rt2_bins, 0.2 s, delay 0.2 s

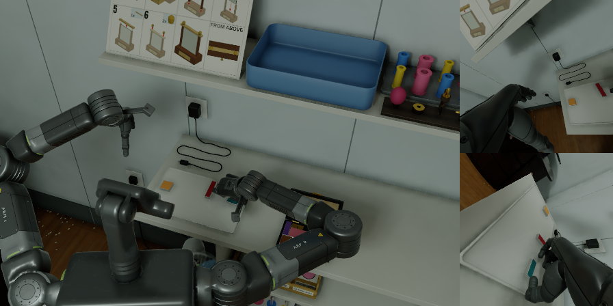R 530 -249 17, 38 -21 -90, 48 88 0, 25, tips 16 19 107, 16 75 108, 6 43 74, -10 41 66, -22 39 59. L 503 48 323, 0 0 -100, -100 0 0, 96, tips 15 12 123, 21 -106 124, 4 -106 125, -13 -107 122, -28 -104 102. Camera -554 -212 1255, 73 -2 -69, -3 -100 -1

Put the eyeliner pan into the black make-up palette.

0 128 127 125 128 128 128 188 128 128 128 128 128 128 128 128 128 128 128 128 128 128 128 128 128 128 128 128 128 0 128 128 128 128 128 128 128 128 128 128 128 128 128 128 128
